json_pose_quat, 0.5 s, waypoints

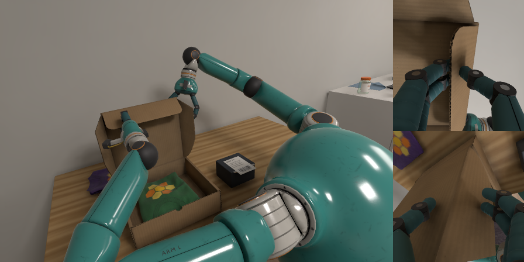R 548 -43 1078, -1 44 -90, -82 -51 -24, 65, tips 0 -41 146, 12 41 147, -12 40 147. L 596 176 1122, 90 -43 7, -6 3 100, 0, tips 0 9 144, 12 -6 146, -12 -6 146. Base. Camera -27 561 1362, 59 -71 -39, -79 -61 -9
{"right": {"position": [0.548, -0.043, 1.078], "rotation": [0.196, -0.863, 0.452, 0.108], "gripper": 0.065, "thumb": [0.000, -0.041, 0.146], "index": [0.012, 0.041, 0.147], "middle": [-0.012, 0.040, 0.147]}, "left": {"position": [0.596, 0.176, 1.122], "rotation": [0.619, 0.576, 0.364, 0.390], "gripper": 0.000, "thumb": [0.000, 0.009, 0.144], "index": [0.012, -0.006, 0.146], "middle": [-0.012, -0.006, 0.146]}, "base": [0.000, 0.000, 0.000]}

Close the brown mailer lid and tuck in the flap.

{"right": {"position": [0.549, -0.042, 1.078], "thumb": [0.000, -0.042, 0.146], "index": [0.012, 0.040, 0.146], "middle": [-0.012, 0.041, 0.147]}, "left": {"position": [0.590, 0.184, 1.137], "rotation": [0.538, 0.648, 0.414, 0.345], "gripper": 0.001, "thumb": [0.000, -0.006, 0.136], "index": [0.012, 0.007, 0.140], "middle": [-0.012, 0.005, 0.141]}, "base": [0.000, 0.000, 0.001]}
